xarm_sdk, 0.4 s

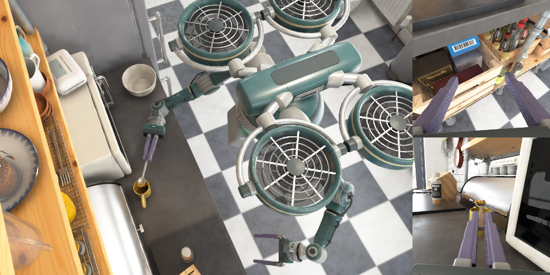R 476 -85 998, 54 84 9, 84 -54 -1, 9. L 218 369 865, 66 -44 -61, -47 -88 13, 80. Camera 469 435 2260, -17 -37 -91, -92 40 1
right.set_servo_cartesian([476.2, -84.9, 998.3, -3.9, -84.8, -118.6])
right.set_gripper_position(91)
left.set_servo_cartesian([218.0, 368.7, 864.8, 168.1, -51.3, -18.6])
left.set_gripper_position(850)

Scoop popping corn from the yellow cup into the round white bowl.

right.set_servo_cartesian([460.1, -109.5, 1012.5, -4.2, -80.5, -121.8])
right.set_gripper_position(0)
